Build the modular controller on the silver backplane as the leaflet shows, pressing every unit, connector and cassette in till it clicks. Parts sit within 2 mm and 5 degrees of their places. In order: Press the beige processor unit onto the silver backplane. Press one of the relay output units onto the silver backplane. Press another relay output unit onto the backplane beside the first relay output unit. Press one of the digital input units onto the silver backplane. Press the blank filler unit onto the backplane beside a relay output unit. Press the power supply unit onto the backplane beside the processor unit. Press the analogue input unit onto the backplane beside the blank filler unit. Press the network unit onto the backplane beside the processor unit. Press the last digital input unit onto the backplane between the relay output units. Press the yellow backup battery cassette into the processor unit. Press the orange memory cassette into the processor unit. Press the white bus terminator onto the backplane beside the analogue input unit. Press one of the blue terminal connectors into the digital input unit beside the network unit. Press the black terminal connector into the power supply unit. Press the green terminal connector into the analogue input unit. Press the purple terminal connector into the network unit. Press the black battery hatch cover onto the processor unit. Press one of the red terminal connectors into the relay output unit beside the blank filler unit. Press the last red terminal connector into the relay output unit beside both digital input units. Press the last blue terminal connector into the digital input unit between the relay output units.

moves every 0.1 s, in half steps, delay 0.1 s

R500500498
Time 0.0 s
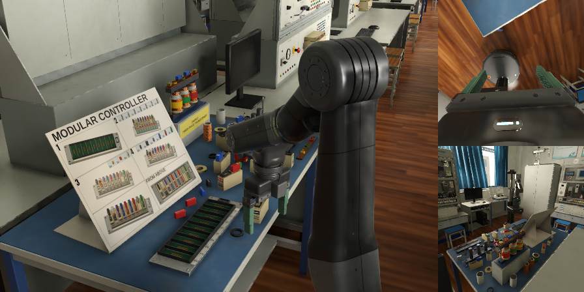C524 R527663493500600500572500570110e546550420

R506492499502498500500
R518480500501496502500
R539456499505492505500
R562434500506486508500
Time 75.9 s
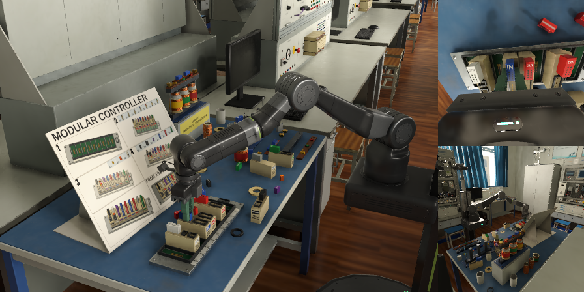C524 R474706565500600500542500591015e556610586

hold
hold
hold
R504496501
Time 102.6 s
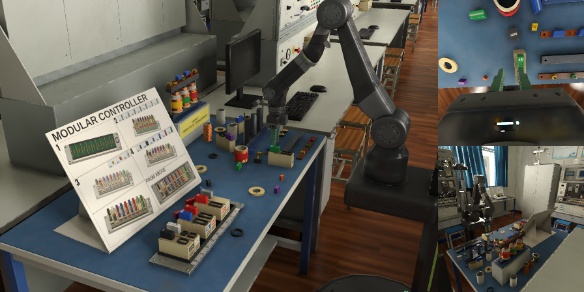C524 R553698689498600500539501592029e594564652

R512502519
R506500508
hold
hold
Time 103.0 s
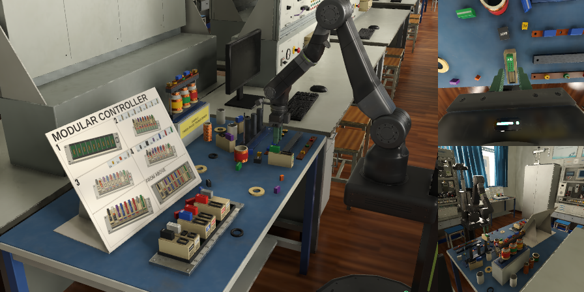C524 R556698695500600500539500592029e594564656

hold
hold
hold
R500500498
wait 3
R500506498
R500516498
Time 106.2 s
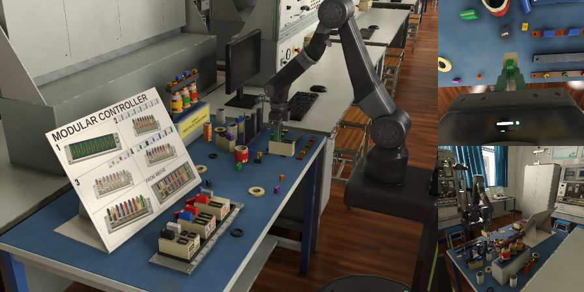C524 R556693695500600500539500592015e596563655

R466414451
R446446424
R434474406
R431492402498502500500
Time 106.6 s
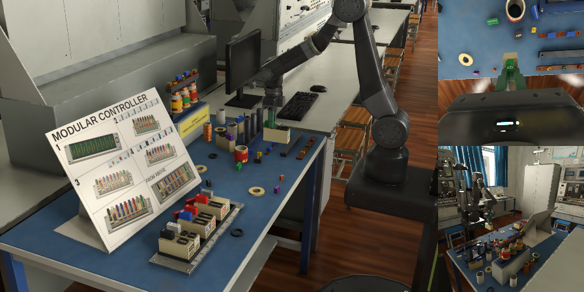C524 R547677683500600501539499592015e605557644

R431500400
R429502399
R429504399500502502500
R429506399
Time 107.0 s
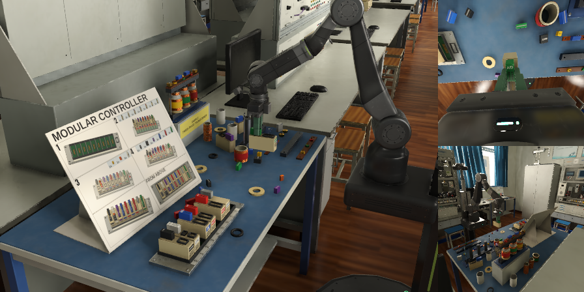C524 R532677661501600500540500592015e599558636

R429506399
R431508400
R431510402
R431512402
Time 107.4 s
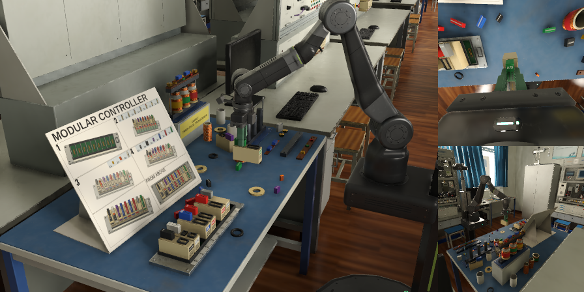C524 R518678643500600501540499591015e590562627

R431514402498502500500
R433514402
R436514407500502502500
R442514416
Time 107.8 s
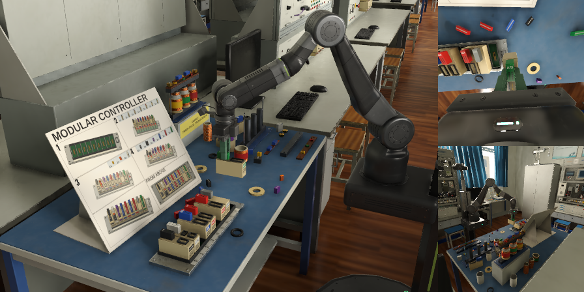C524 R501681619501600500541499591015e580570617

R460510441
R477506468
R491500486
R497500493
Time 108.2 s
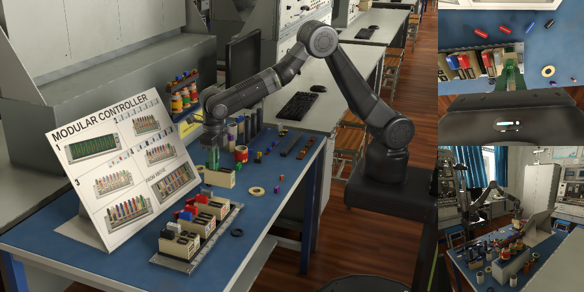C524 R493684608500600500542500591015e573577611

hold
hold
hold
R502498500
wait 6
R503496503
hold
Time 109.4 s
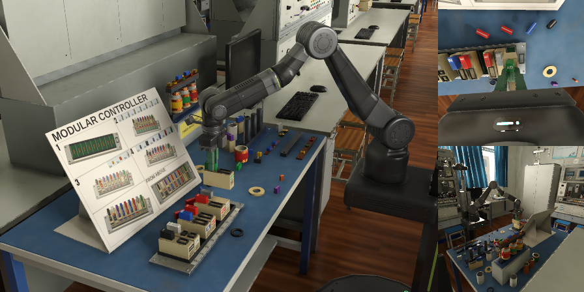C524 R493684607500600500542500591015e572577610

R503496503
hold
hold
R504506501
R504518501
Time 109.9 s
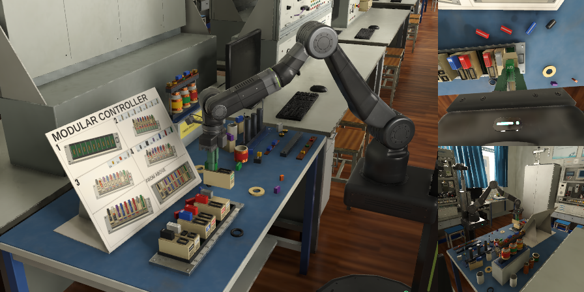C524 R493684607500600500542500591015e573577610

R502536500
R501550502
R503558503
R504556501
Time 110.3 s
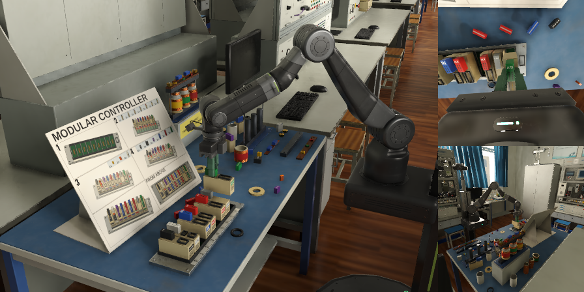C524 R493691608500600500542500591015e570580610

R504542501
R502528500
R502516500
R502512500
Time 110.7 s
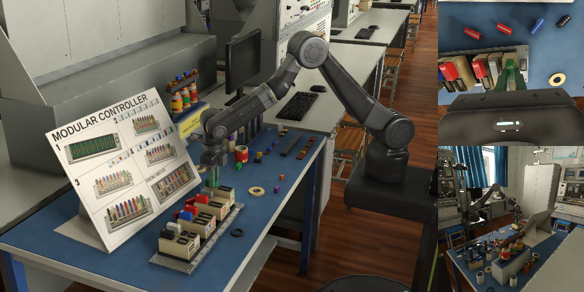C524 R493701608500600500542500591015e566584609

R504510501
R504512501
R503516503
R503518503
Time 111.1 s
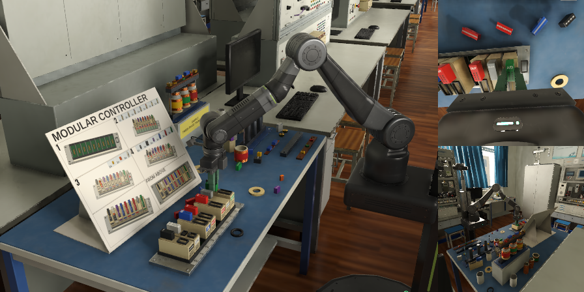C524 R493704607500600500542500591015e565586608

R503518503
R504522501
R504524501
hold
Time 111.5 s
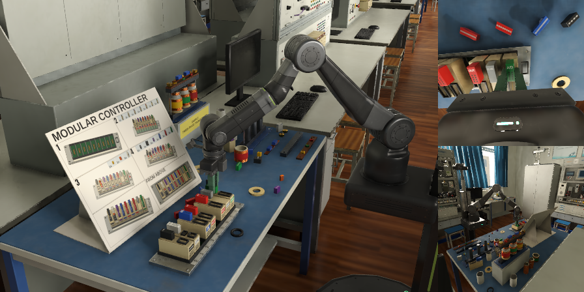C524 R493706608500600499542501591015e563587608

hold
R503510503
R503502503500500500510
R503500503500500500508
hold
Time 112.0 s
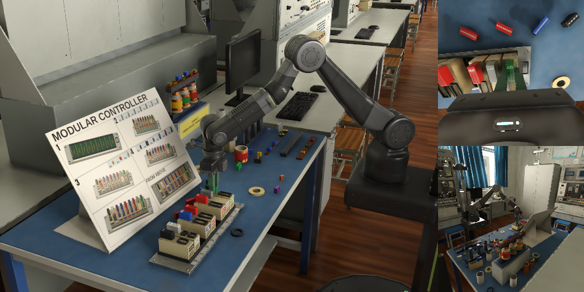C524 R493706607500600500542500591015e564587608

hold
hold
hold
hold
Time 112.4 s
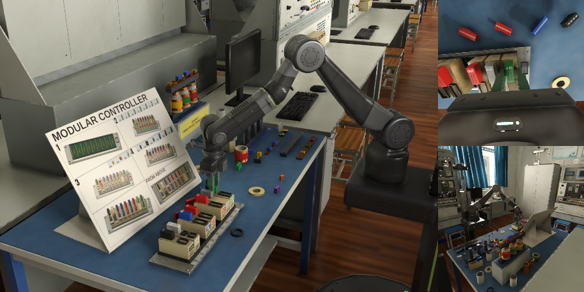C524 R493706608500600500542500591023e564587608

hold
R504482501
R503462503
R506436520499504498500
R507420541499508496500
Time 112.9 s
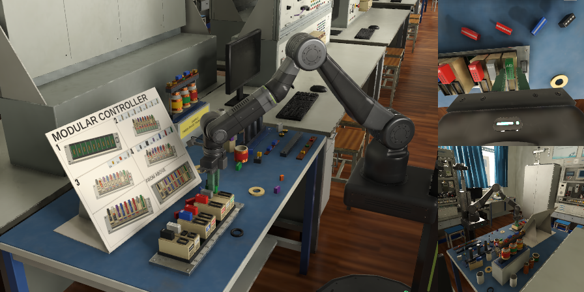C524 R493703608500600500542500591023e565585609

R511436575497510493500
R515464604496512493500
R515486621496514493500
R517496621497514493503
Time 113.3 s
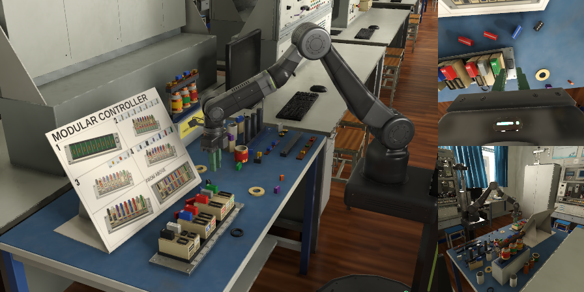C524 R495690623504600498548500588023e569579618

R517500621497512493500
R517500621496512493500
R517500621496514493500
R515502621496514493500
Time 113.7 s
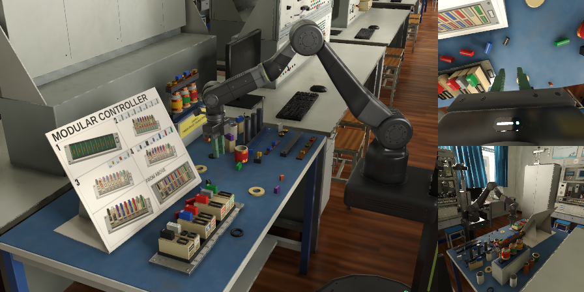C524 R498690648509599494556500583026e568580632

R517502621496514493500
R517504621497514495500
R515506621497512495500
R515508621495512495503
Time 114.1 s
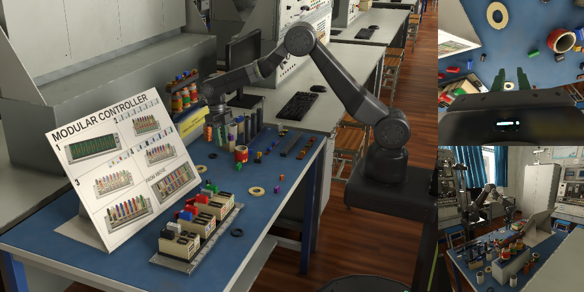C524 R501691674512599489565500576026e566584647

R515510621495514495500
R515512619495514495500
R516514617495512495500
R516516617495512495500
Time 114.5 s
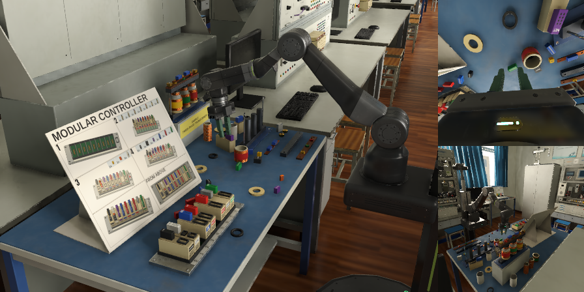C524 R504693700515597484572501569029e563593663

R515516610495512495500
R514514600495512495500
R510510570497508497500
R507506541499504498500
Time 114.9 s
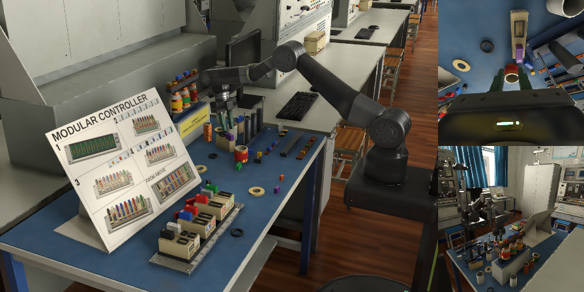C524 R507696722517596478577500564029e562608678

R502502517
R502500509502502500500
R501500502
hold
